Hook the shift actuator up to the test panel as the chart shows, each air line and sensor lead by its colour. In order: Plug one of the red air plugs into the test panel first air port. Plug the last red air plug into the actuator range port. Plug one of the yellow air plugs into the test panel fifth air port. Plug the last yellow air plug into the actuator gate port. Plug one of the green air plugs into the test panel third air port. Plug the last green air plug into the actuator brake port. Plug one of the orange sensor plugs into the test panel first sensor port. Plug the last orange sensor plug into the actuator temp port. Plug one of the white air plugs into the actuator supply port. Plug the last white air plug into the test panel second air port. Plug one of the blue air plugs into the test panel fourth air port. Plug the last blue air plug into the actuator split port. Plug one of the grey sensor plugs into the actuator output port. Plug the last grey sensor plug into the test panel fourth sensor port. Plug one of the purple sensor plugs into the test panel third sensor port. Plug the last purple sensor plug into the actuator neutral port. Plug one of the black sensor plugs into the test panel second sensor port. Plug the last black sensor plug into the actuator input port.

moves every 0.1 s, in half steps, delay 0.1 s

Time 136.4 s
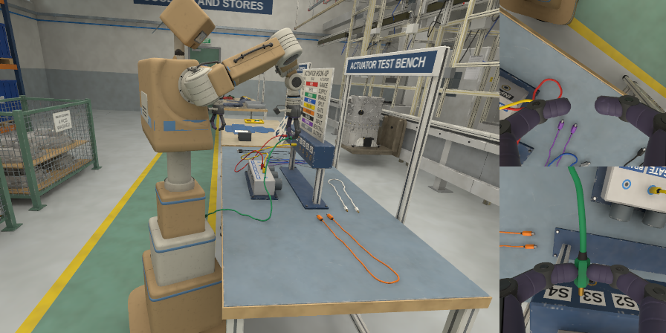C518 R550560541508600502475500597007t500487630i500511631e527475489 L457575639500600500431500573022t500519630i500481631e411494661

B501503499
B501504499
B502506499
B502507499
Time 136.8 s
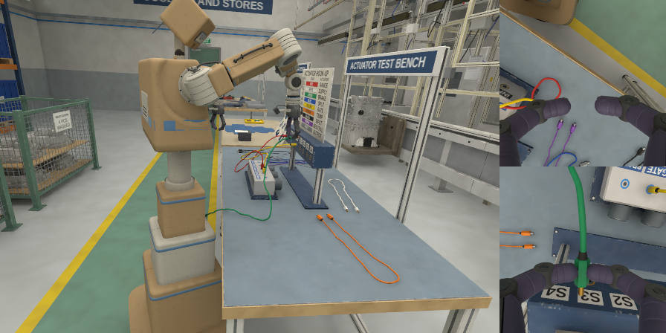C518 R550560542508600502475500597007t500487630i500511631e526475490 L457575641500600499431500573022t500519630i500481631e411495662

B503507498
B503508498
B503509498
Ri500491495 B503509498
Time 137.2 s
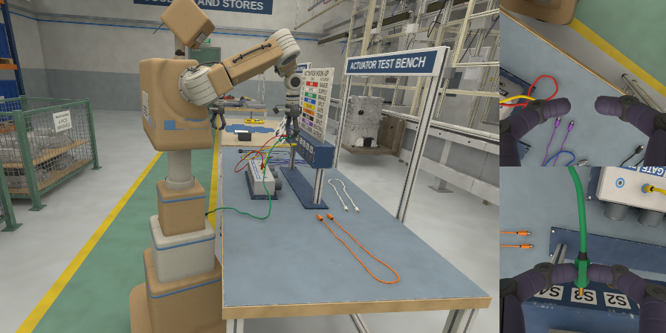C518 R549560545508600502475500597007t500487630i500511631e526475493 L458575644500600500432500573022t500519630i500481631e411495666

B504510498
B504510498
B503510498
B503510498
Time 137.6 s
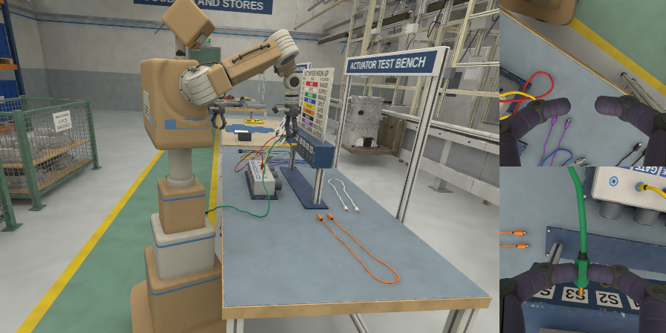C518 R549560548508600502476500597007t500487630i500511631e525475497 L458575648500600499432501573022t500519630i500481631e412495670

B504510498
B504510498
B503509498
B502508498
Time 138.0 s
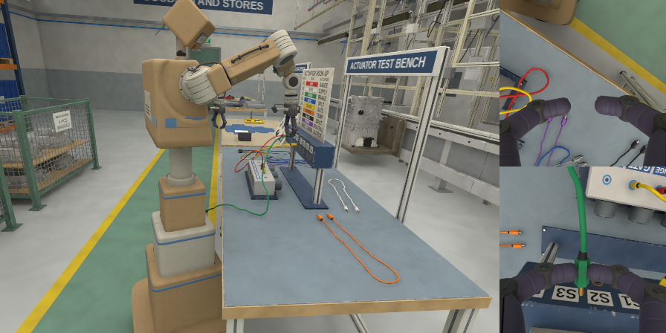C518 R549560552508600502477500597007t500487630i500511631e524475501 L458575652500600500433500574022t500519630i500481631e412495675

B502507498
B502506498
B502505499
B502504499
